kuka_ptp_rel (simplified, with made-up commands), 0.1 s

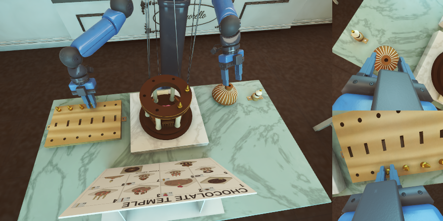R joints 28 -2 89 12 -73 -40, 446 -363 26, 31 5 -95, 17 -99 0, 15. L joints 1 -33 122 -17 -61 33, 334 276 101, 46 26 -85, 50 -87 0, 63. Torso joints 832. Base. Camera 846 -6 635, -53 -2 -85, -4 100 1

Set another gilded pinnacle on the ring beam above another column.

R: PTP_REL {A1 -0.29, A2 -0.42, A3 3.30, A4 -0.21, A5 -2.77, A6 0.88}
R: GRIP(10.1)
